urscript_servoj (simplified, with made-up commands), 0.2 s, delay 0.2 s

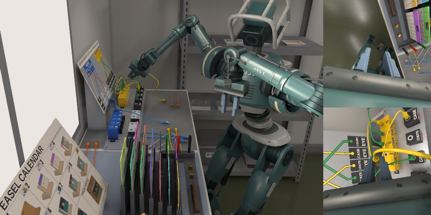R joints 22 124 -57 112 50 -52 -18, 275 -702 194, 18 -73 -66, -71 37 -60, 14. L joints 114 47 -81 121 118 -104 -82, 331 165 322, 0 1 -100, 34 -94 -1, 32. Torso joints 380. Base. Camera 1121 914 807, -50 -76 -41, -84 54 2
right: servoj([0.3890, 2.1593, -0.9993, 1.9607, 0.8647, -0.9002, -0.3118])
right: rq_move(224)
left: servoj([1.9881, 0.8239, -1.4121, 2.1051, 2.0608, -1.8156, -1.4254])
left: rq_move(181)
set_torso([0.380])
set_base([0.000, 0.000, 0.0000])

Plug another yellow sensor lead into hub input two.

right: servoj([0.1643, 2.0491, -0.9283, 1.8411, 0.6672, -0.8393, -0.6893])
right: rq_move(239)
set_base([0.000, 0.000, -0.0001])
